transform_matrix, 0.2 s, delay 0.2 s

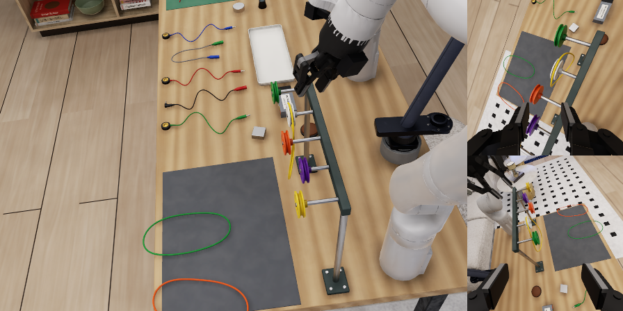R 392 -85 1301, -11 74 -66, 97 -5 -23, 85. L 253 191 1253, 38 -13 -92, -83 -48 -27, 40. Camera 318 843 1836, 10 -64 -76, -99 -3 -11
right matrix: 0.204 0.972 -0.114 0.392 0.666 -0.053 0.744 -0.085 0.717 -0.227 -0.659 1.301; gripper: 0.085
left matrix: 0.410 -0.831 0.375 0.253 -0.866 -0.484 -0.126 0.191 0.287 -0.273 -0.918 1.253; gripper: 0.040

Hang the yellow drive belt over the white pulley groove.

right matrix: 0.204 0.973 -0.113 0.391 0.666 -0.053 0.744 -0.085 0.717 -0.226 -0.659 1.301
left matrix: 0.412 -0.831 0.374 0.253 -0.866 -0.485 -0.121 0.191 0.282 -0.274 -0.919 1.257
